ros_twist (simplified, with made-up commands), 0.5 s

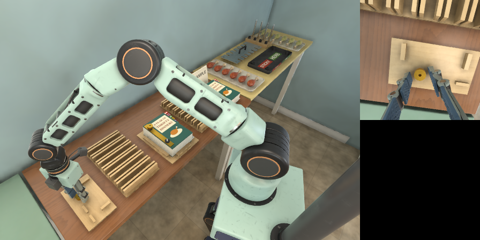R 575 172 24, 0 0 -100, -100 -5 0, 41. Base. Camera 122 378 744, 24 -68 -69, -93 -36 2

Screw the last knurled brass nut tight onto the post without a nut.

twist: {linear: {x: 0.000, y: -0.002, z: -0.002}, angular: {x: 0.00, y: 0.00, z: 0.00}}
gripper: {position: 0.002}
cmd_vel: {linear: {x: 0.000, y: 0.000}, angular: {z: 0.000}}
